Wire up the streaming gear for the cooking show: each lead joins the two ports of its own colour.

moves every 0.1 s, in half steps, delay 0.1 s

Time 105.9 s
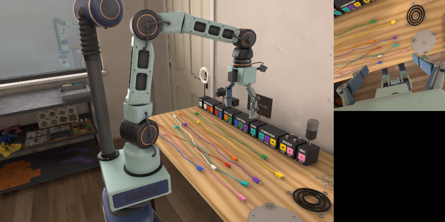C521 R565592476500600499536499407138e481505457

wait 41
B500502500
B500506501
B500510501
B500513501
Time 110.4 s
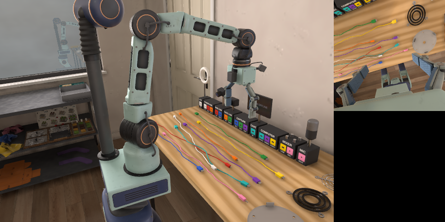C521 R565592477500600500536500407138e481505458

B500516501
B501519502
B501522503
B501525503
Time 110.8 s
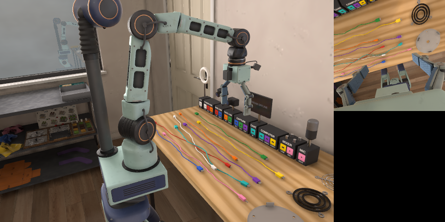C521 R562592485500600500537500407138e478505464

B500528502
B500531503
B500532503
B501534503
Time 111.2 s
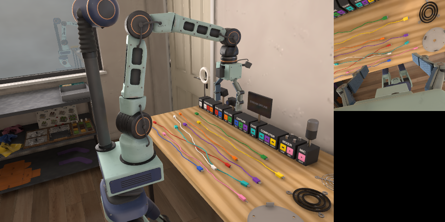C521 R557592498500600500538499407138e474505476

B501535503
B501536504
B501537504
B500539504
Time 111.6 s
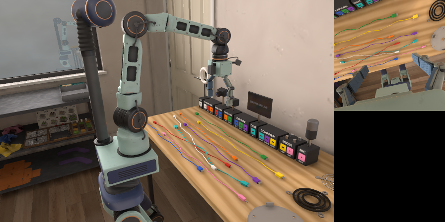C521 R552592513500600500538499408138e469505490

B500539504
B501539504
B501537504
B501536504
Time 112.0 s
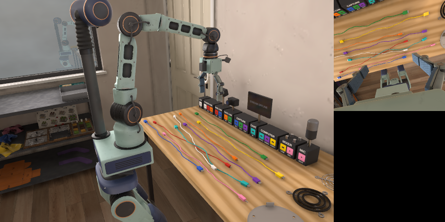C521 R545592531500600499540499408138e462505506

B500536503
B500535503
B501533503
B501532503
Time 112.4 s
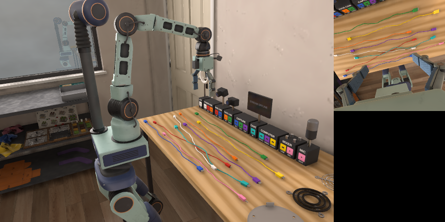C521 R538592546500600499541499409138e456505521

B501529503
B500526503
B500523503
B500521502
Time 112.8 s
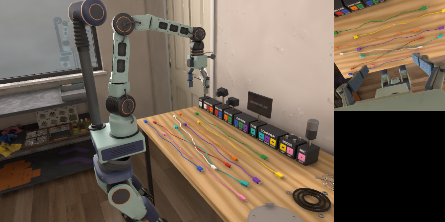C521 R534592558500600499541499409138e451505533

B501518501
B501514501
B500510501
B500507501
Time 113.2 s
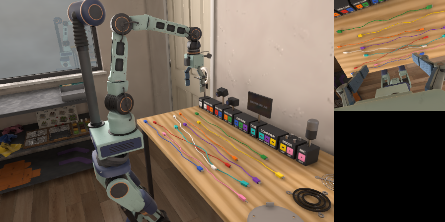C521 R531592566500600499542499409138e448505541

B500504501
hold
hold
hold
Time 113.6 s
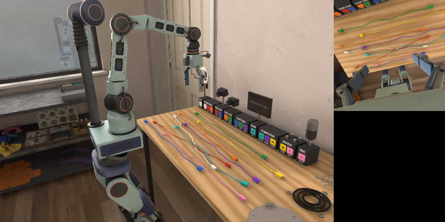C521 R530592567500600499542499409138e447505543

hold
hold
R510504493500504498460
R521510485502510496460
R536520474504518494460
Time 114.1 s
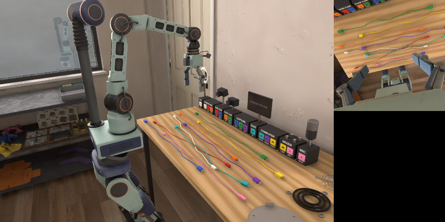C521 R531592567501600499541499409136e447505543

R550528463503526492460
R559534458503530490460
R563538454501532488460
R563540454501534488460
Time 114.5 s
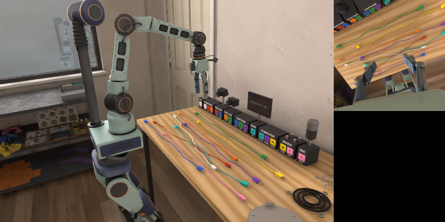C521 R541598559506600501524500403085e452506546

R561542454501534488460
R561544454499532486473
R561544456499532486500
R559544456499532488500
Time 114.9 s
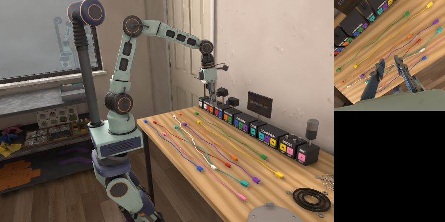C521 R555608549515599499499499400029e461509550

R559546456497532488500
R559548456497534486500
R557548458497532486500
R557550456495532488500
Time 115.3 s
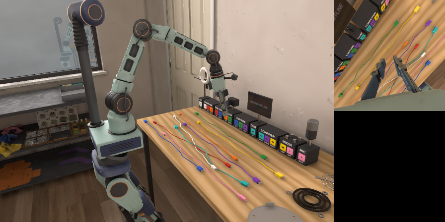C521 R568618540523597494474500403029e472515555

R557550456495532488500
R557550458493532488500
R555550458493532488500
R556552460493534488500e558562534
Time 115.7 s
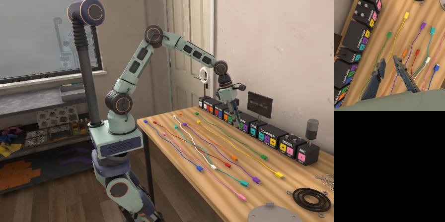C521 R581629530528595484451499413029e485524561

R555552458491534489500e558570536
R554554461491532491500e558574530
R554556461491532491500
R552556461491532491500
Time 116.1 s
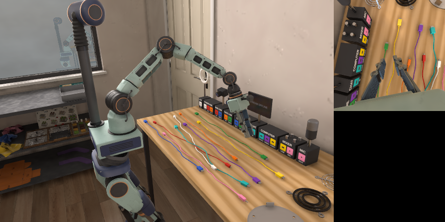C521 R593640521529591471431499428029e498539567

R550556463492530493500
R544552467492524493500
R534544474494518494500
R521528485496510496500
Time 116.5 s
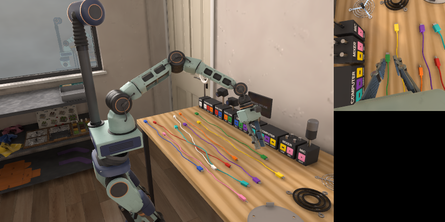C521 R604652513526588459416499445029e510558570

R511514491498504498500
R504506498
hold
hold
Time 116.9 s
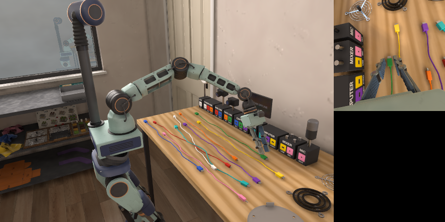C521 R607657511525587457414500450029e513565569

hold
R502506504500508500500
R502514506500516500500
R503526508500518500500
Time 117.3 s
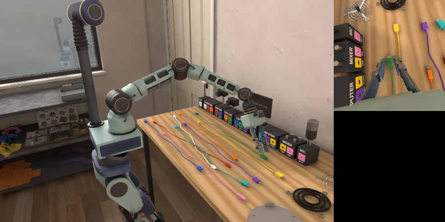C521 R607657511523587456412500453029e513566569

R500532506500516500500
R500528502
R500518500
R500508500
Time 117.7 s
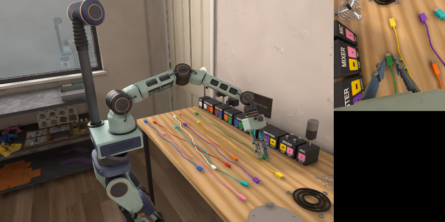C521 R607663512519586454408500461029e515573569

R500506500502500500500
R500506500502502500490
R500506500500500500490
R502506502500500500474
